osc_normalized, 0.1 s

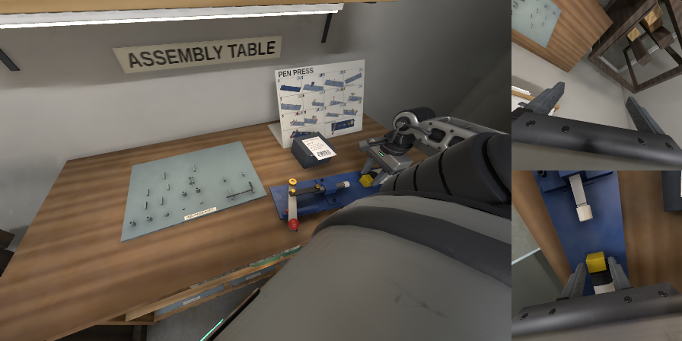R 150 -578 903, 0 0 -100, 90 -43 0, 41. L 381 342 1440, 44 16 -88, -19 98 8, 110. Base. Head -39 48. Camera 102 -49 1339, 52 -42 -74, -62 -78 0

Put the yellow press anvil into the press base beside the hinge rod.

[0.005, 0.004, 0.088, 0.000, 0.000, 0.000, 0.26, 0.000, 0.000, 0.000, 0.000, 0.000, 0.000, -1.00, 0.000, 0.000, 0.000, 0.000, 0.000]
